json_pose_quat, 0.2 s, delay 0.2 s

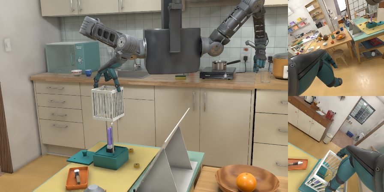R 517 -377 370, -1 0 -100, -48 -88 0, 96, tips 16 -10 124, 23 107 124, 7 105 126, -10 43 56. L -17 546 332, -2 -17 -98, -99 17 0, 23, tips 15 -20 124, 15 -73 125, 7 -43 74, -10 -40 66. Base. Camera 1837 -311 644, -97 7 -23, 8 100 -3
{"right": {"position": [0.517, -0.377, 0.370], "rotation": [0.002, 0.969, -0.247, -0.002], "gripper": 0.096, "thumb": [0.016, -0.010, 0.124], "index": [0.023, 0.107, 0.124], "middle": [0.007, 0.105, 0.126], "ring": [-0.010, 0.043, 0.056]}, "left": {"position": [-0.017, 0.546, 0.332], "rotation": [0.065, 0.643, -0.761, 0.058], "gripper": 0.023, "thumb": [0.015, -0.020, 0.124], "index": [0.015, -0.073, 0.125], "middle": [0.007, -0.043, 0.074], "ring": [-0.010, -0.040, 0.066]}, "base": [0.000, 0.000, 0.000]}

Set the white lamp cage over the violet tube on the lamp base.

{"right": {"position": [0.518, -0.379, 0.294], "rotation": [-0.002, 0.969, -0.247, -0.009], "gripper": 0.087, "thumb": [0.015, 0.004, 0.127], "index": [0.023, 0.100, 0.126], "middle": [0.007, 0.097, 0.127], "ring": [-0.010, 0.042, 0.057]}, "left": {"middle": [0.007, -0.043, 0.073]}}
